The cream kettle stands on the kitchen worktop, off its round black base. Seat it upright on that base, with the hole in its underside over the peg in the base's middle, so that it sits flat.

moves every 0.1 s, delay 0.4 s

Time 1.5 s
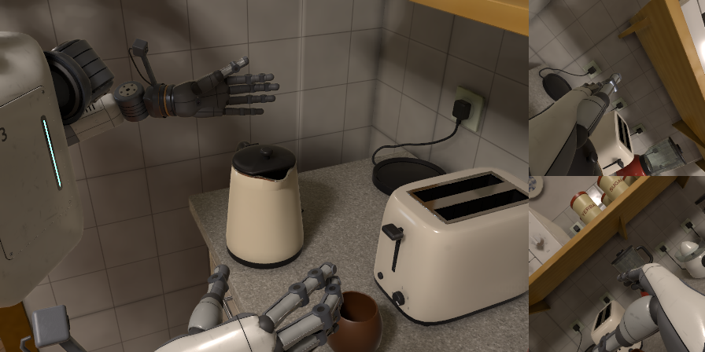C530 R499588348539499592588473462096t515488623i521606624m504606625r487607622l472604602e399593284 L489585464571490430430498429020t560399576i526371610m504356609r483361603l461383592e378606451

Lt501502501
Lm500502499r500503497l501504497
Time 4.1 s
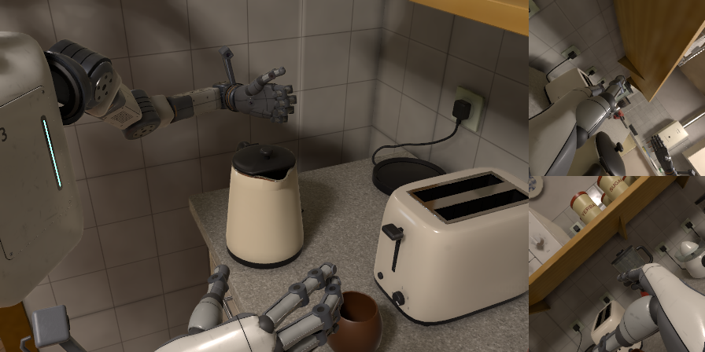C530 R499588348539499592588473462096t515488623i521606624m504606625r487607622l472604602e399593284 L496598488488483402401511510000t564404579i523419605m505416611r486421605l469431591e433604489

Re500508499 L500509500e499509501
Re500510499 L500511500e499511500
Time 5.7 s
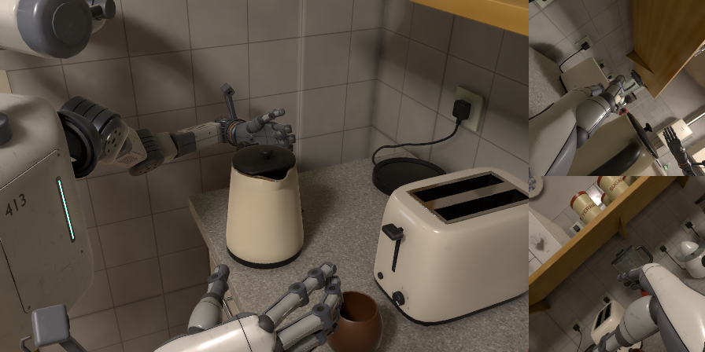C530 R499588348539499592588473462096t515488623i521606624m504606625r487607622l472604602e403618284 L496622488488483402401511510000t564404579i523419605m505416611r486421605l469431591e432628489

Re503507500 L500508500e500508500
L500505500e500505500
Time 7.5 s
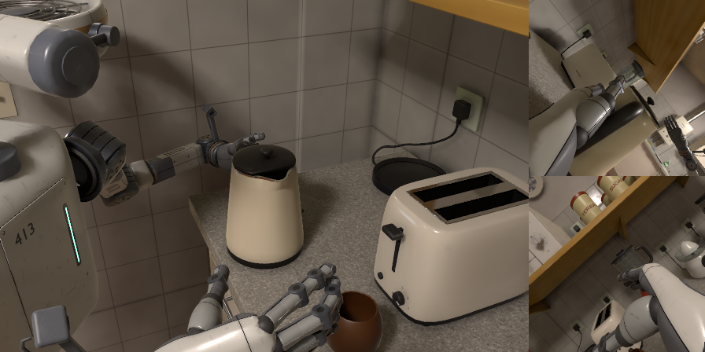C530 R499588348539499592588473462096t515488623i521606624m504606625r487607622l472604602e405624283 L484630479489483402401510510000t564404579i523419605m505416611r486421605l469431591e417641484

L494501501i500513493m500515492r501514493l501511493
L496500501
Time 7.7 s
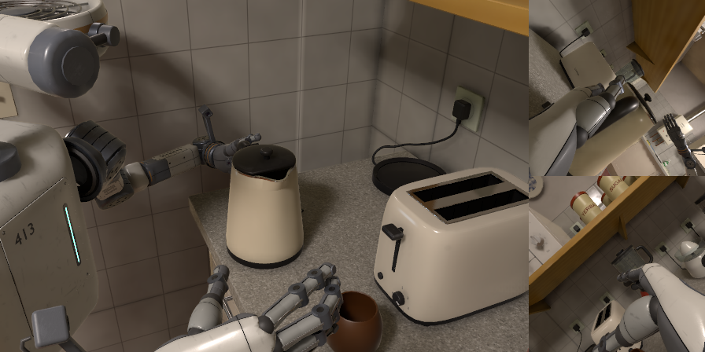C530 R499588348539499592588473462096t515488623i521606624m504606625r487607622l472604602e405624283 L482630478489483402401510510000t564404579i523419605m505416611r486421605l469431591e415642483

L498499501i499512492m500514492r501513492l501507496
L499498502500499500500i500496502m500512490r501510490l500495503
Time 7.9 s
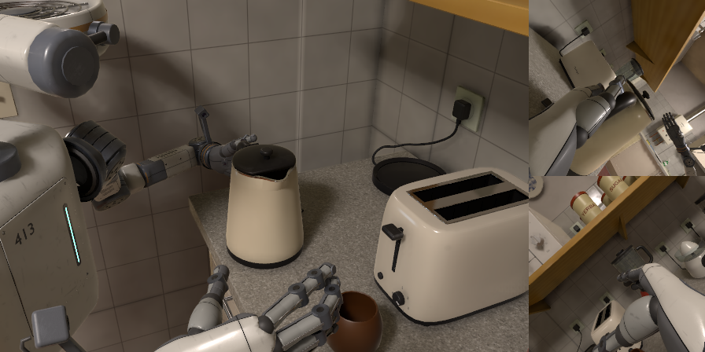C530 R499588348539499592588473462096t515488623i521606624m504606625r487607622l472604602e405624283 L480630478489483402401510510000t564404579i523419605m505416611r486421605l469431591e413642482

Lm500510490r501509490
L500498501m501509489r500508489l499495503
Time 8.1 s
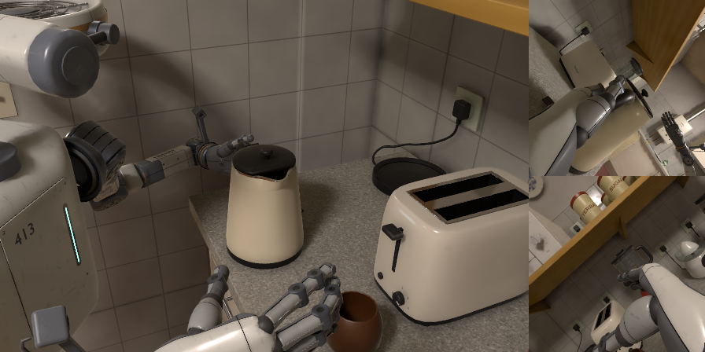C530 R499588348539499592588473462096t515488623i521606624m504606625r487607622l472604602e405624283 L479630478489483402401510510000t564404579i523422604m505419610r487424604l469434590e412642482

L501498500m501507489r500507489
L502497498i500503498m500501499r500501499l500503497e498497502
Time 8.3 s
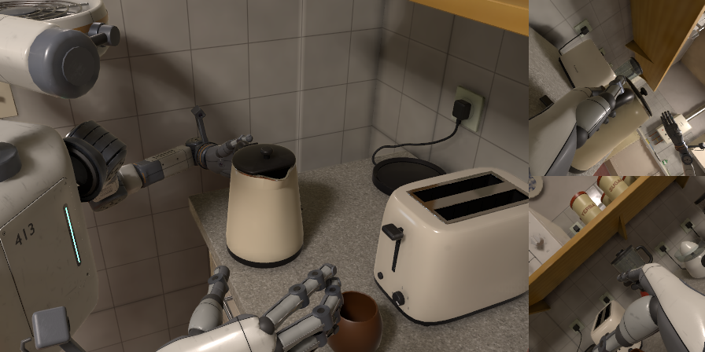C530 R499588348539499592588473462096t515488623i521606624m504606625r487607622l472604602e405624283 L478630478488483402401510510000t564404579i523431599m505430603r487435598l469441585e412642482

L503497497t499500500i500504498m500501499r500501499
L503498496500499500500t498499500i500505497m500501498r500501498l501504498
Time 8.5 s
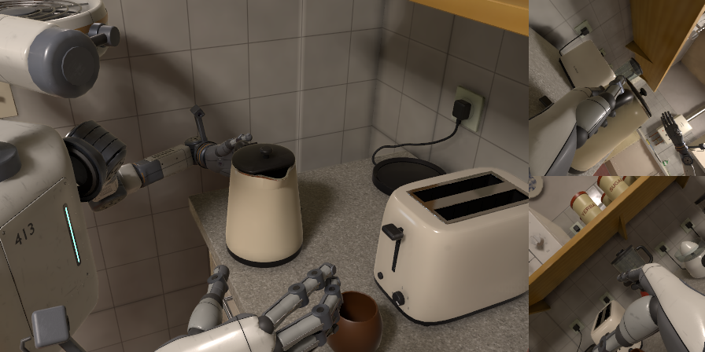C530 R499588348539499592588473462096t515488623i521606624m504606625r487607622l472604602e405624283 L478630478489483402401510510000t564404579i523427601m504438596r488441591l469436589e412642481

L503499495500498500500t496498500i500505497m500502497r500501498l501503498
L503499495500498500500t495497499i499506496m500502497r500502497l500503498
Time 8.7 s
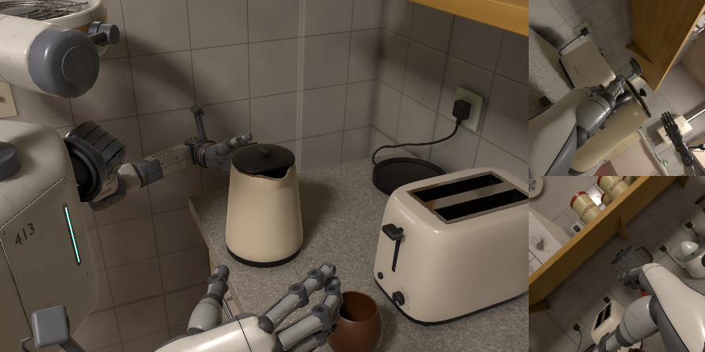C530 R499588348539499592588473462096t515488623i521606624m504606625r487607622l472604602e405624283 L478629478489483402401510509000t564404579i523425602m505443588r488446583l469435590e411642482

L504499496500498500500t495498499i499505496m500502497r500501497l500503497
L504500496500497500500t496498499i500505496m500502497l500503498
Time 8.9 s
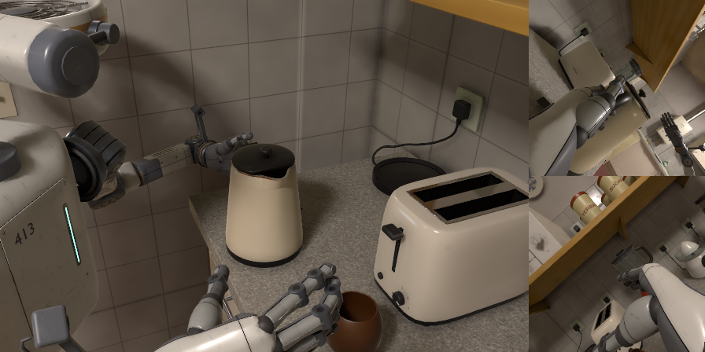C530 R499588348539499592588473462096t515488623i521606624m504606625r487607622l472604602e405624283 L479628477489483402401510509000t564404579i523428600m505442590r488446585l469437587e411641482

L504500496500497500500t496499499r500501498
L504499496500497500500t498499500m500501498
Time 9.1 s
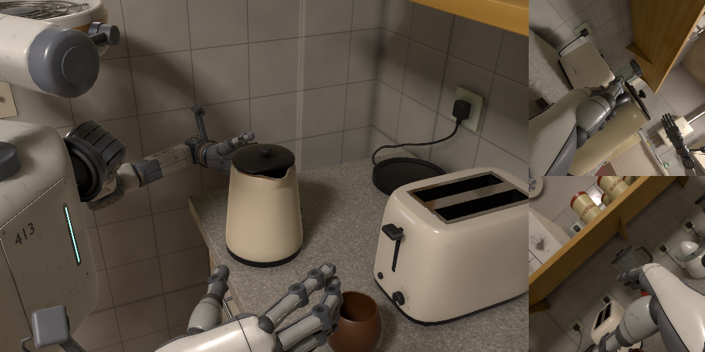C530 R499588348539499592588473462096t515488623i521606624m504606625r487607622l472604602e405624283 L480628476491483402401510508000t562403579i523431598m505444587r488447583l470439586e410642481

L504499496501497500500t501501501i500503497r500501499l500502498
L503500497501497500500t505502501m500501498r500501498
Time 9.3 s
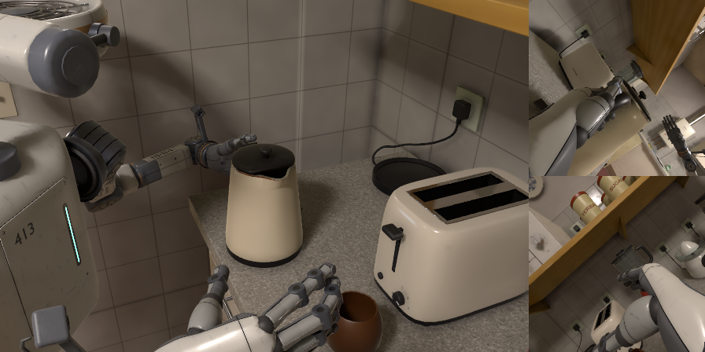C530 R499588348539499592588473462096t515488623i521606624m504606625r487607622l472604602e405624283 L481628475492483402401510506000t559402579i522434596m505445585r488448580l469441584e410643480

L502500497500497500500t507503502i499503497m500501498l500502498
L502500498500497500500i500503497m500501497r500501498l501502498
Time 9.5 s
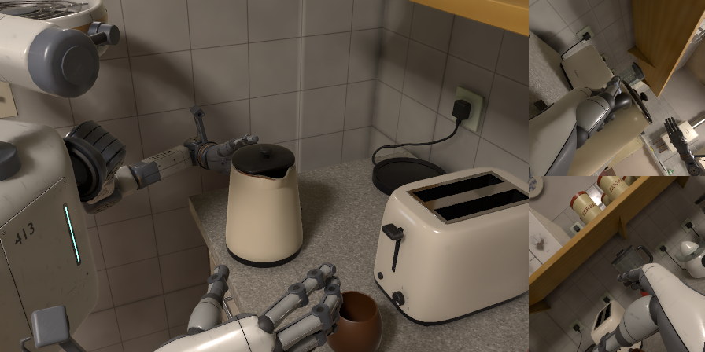C530 R499588348539499592588473462096t515488623i521606624m504606625r487607622l472604602e405624283 L482628475495482402401510503000t557401578i523436594m505446584r488449580l470442584e409643479

L503500498500497501500i500503496m500501497r500501498l501502498
L503500498500497501500i500503496m500501497r500501498l501502498
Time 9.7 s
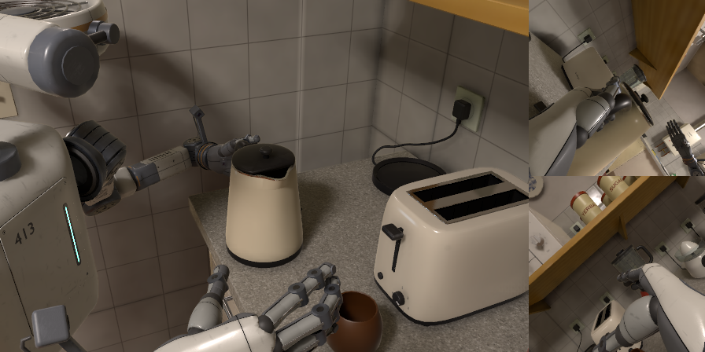C530 R499588348539499592588473462096t515488623i521606624m504606625r487607622l472604602e405624283 L483628474497483401401510501000t558401578i523438592m505447583r488449579l470443583e408644479

L502500498500497500500m500501497r500501498l500501499
L502500498501497500500i500502497m500501497r500501498l500501499
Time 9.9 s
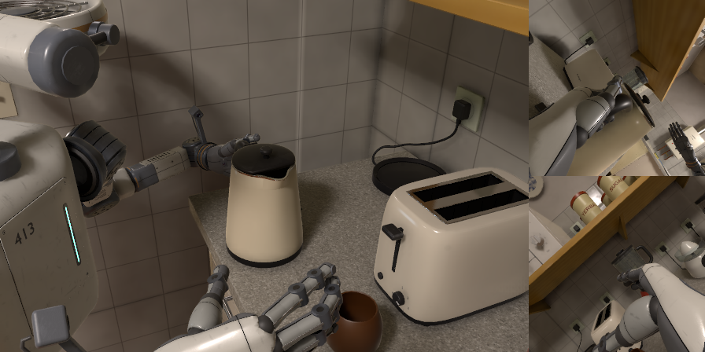C530 R499588348539499592588473462096t515488623i521606624m504606625r487607622l472604602e405624283 L483627474500483402401510498000t564403579i522439591m505447582r488450578l470444581e408644478

L502500498501498500500i500502497m500501497r500501498l500501499
L502500498500499500500m500501497r500501498
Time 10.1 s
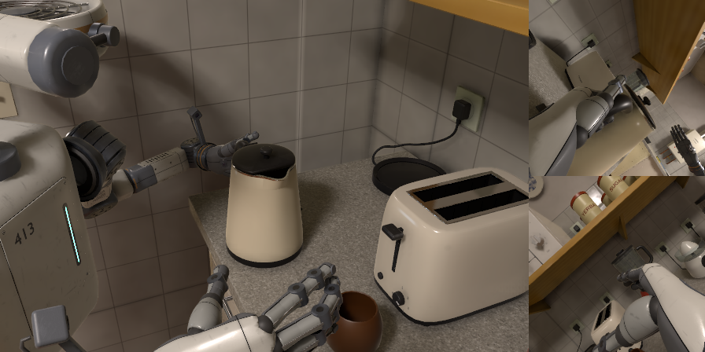C530 R499588348539499592588473462096t515488623i521606624m504606625r487607622l472604602e405624283 L484627474502483402401510496000t566405580i523441589m505448581r488450577l470446580e407644477

L502500498500499500500i500502497m500501497r500501498l500501499
Lm500501497r500501498l500501499
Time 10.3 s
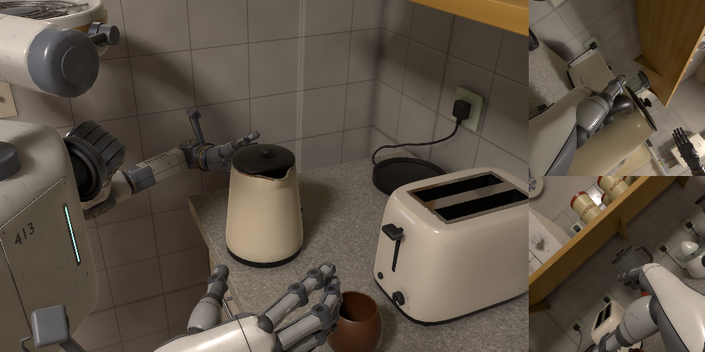C530 R499588348539499592588473462096t515488623i521606624m504606625r487607622l472604602e405624283 L484627473505482402401510493000t566405580i522443586m505449580r488451576l471447579e406645476

L501501498501500501500i500502497m500501497r500501497
Lm500501497l500501499
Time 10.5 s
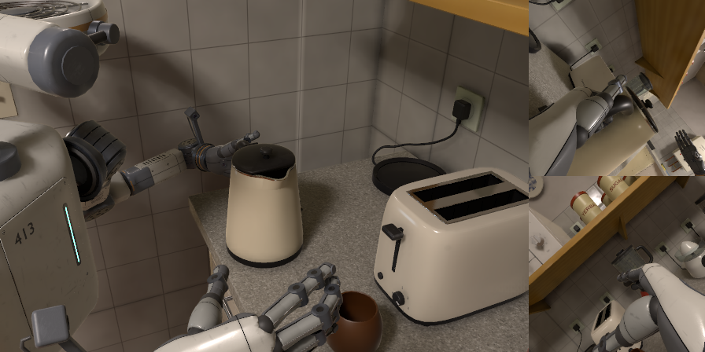C530 R499588348539499592588473462096t515488623i521606624m504606625r487607622l472604602e405624283 L485627473507483402401510491000t566405580i522444585m505449579r488452575l471447579e406645476

Lm500501497l500501499
Li500502497
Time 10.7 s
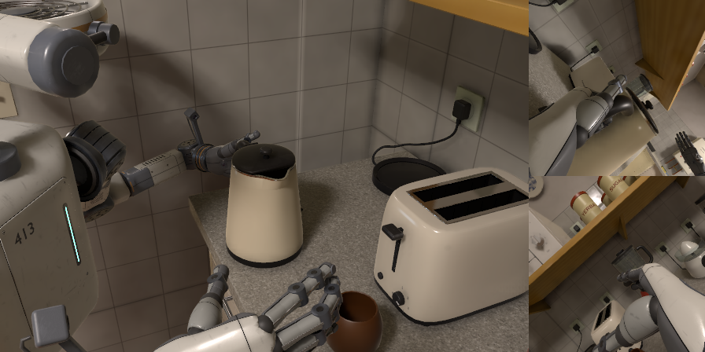C530 R499588348539499592588473462096t515488623i521606624m504606625r487607622l472604602e405624283 L485627473508482402401510490000t566405579i522445584m505450579r488452575l471448578e406645475

Lm500501497r500501497l500501499
Ll500501499
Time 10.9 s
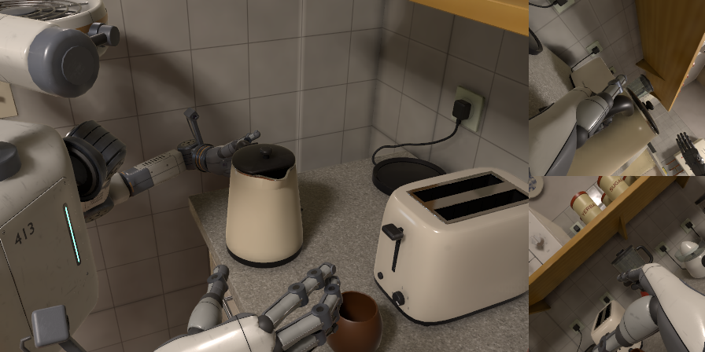C530 R499588348539499592588473462096t515488623i521606624m504606625r487607622l472604602e405624283 L485627473509483402401510490000t566405579i522446583m505451578r488453574l471448578e406645475

L500500498500500500500
Lm500501497l500501499
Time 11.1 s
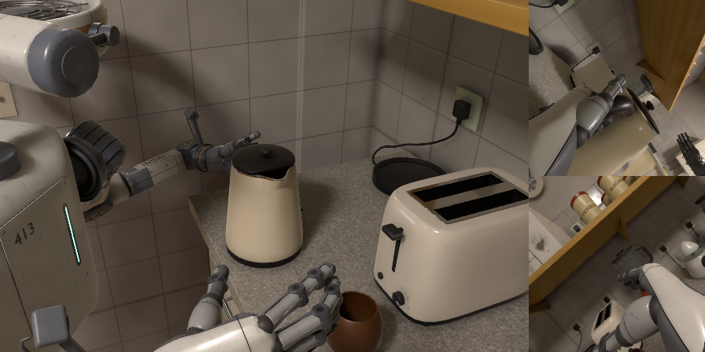C530 R499588348539499592588473462096t515488623i521606624m504606625r487607622l472604602e405624283 L485627473509483402401510490000t566405579i522446583m505451578r488453574l471449577e406645475

L500500499500501499500i500502497l500501499
L500499499500501499500
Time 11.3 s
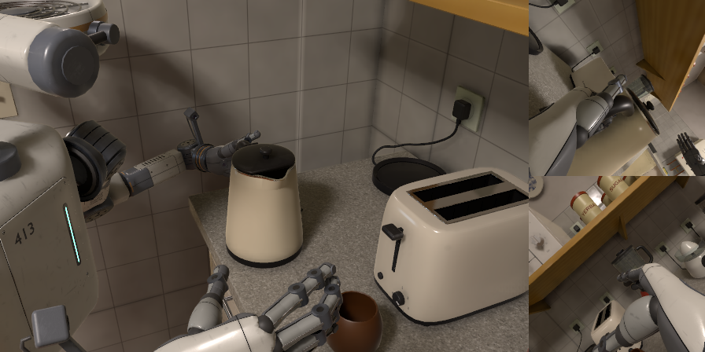C530 R499588348539499592588473462096t515488623i521606624m504606625r487607622l472604602e405624283 L485627473509483402401510490000t567405579i522447583m505451578r488453573l471449577e406645475

L500499499499501499500m500501497l500501499
L499498499499500498500
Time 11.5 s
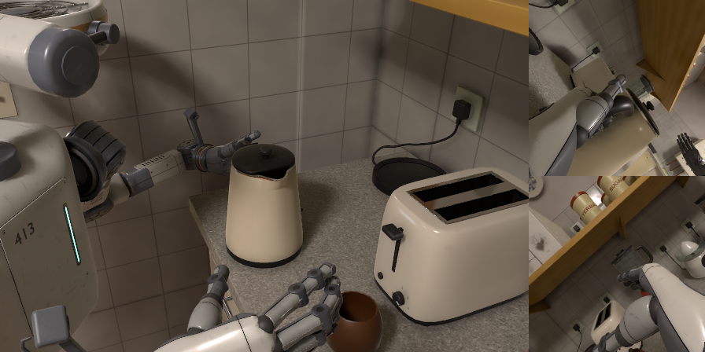C530 R499588348539499592588473462096t515488623i521606624m504606625r487607622l472604602e405624283 L485627473509482402401510489000t567405579i522447582m505451578r488454573l471450576e406646475

L499497499499500497500m500501497l500501499
L499496500498500497500r500501497l500501499e505506496
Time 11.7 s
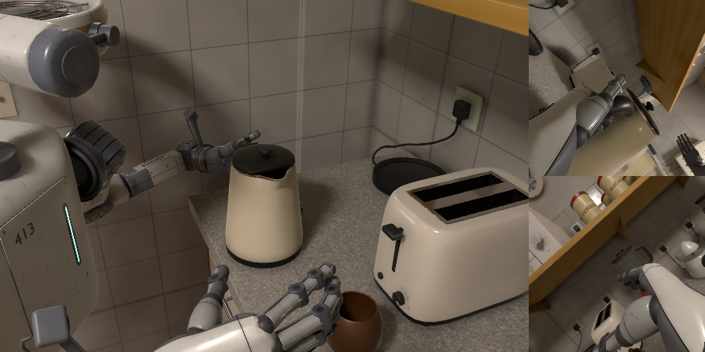C530 R499588348539499592588473462096t515488623i521606624m504606625r487607622l472604602e405624283 L485627473509482402401511489000t566404579i522447582m505452577r488454573l470451575e406646475

L499494500498500496500m500501497e507507494
L499491500498500496500l500501499e507507494
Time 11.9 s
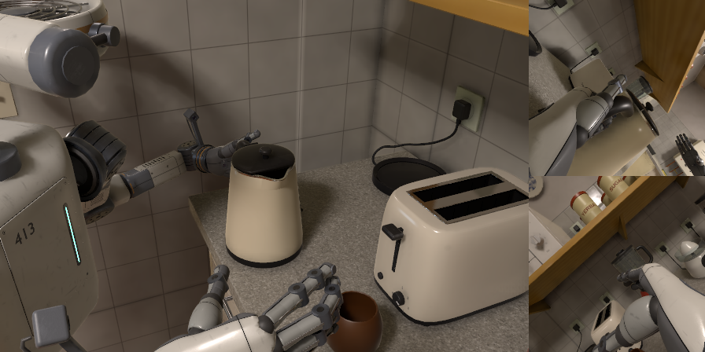C530 R499588348539499592588473462096t515488623i521606624m504606625r487607622l472604602e405624283 L485627473509481402401512489000t566404579i522448582m505452577r488454573l471451575e406646474

L499487500497500496500i500501497m500501497
L499483500497500496500m500501496r500500497l500501499
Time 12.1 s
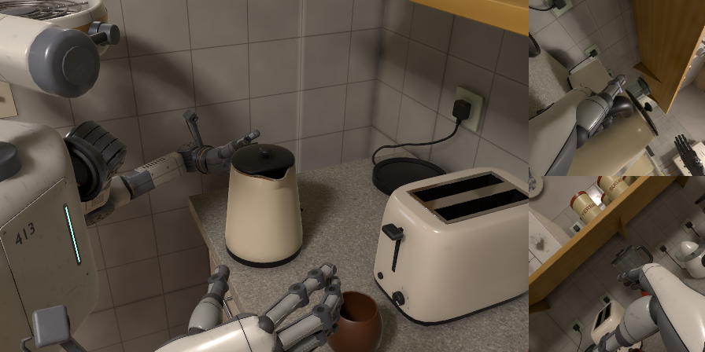C530 R499588348539499592588473462096t515488623i521606624m504606625r487607622l472604602e405624283 L485627473509480402402513489000t566404579i522448582m505452577r488454572l471451575e406647474

L499479500498500496500t499500500l500501499
L499477500498500497500e505502500
